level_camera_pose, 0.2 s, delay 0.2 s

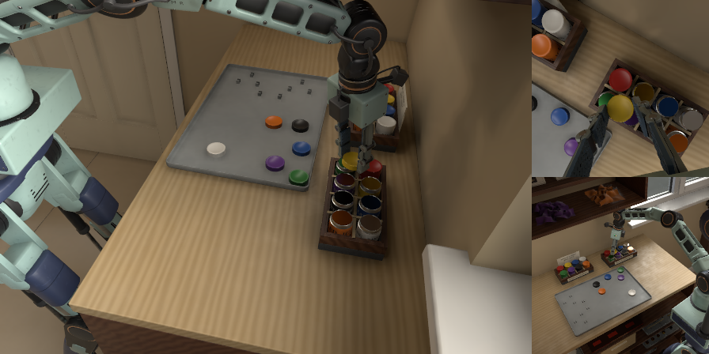R 194 524 624, 16 98 11, 55 0 -84, 45. Base. Camera 637, 2 69 73, 100 -3 0
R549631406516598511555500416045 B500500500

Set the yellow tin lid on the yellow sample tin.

R558635397517598510555499416035
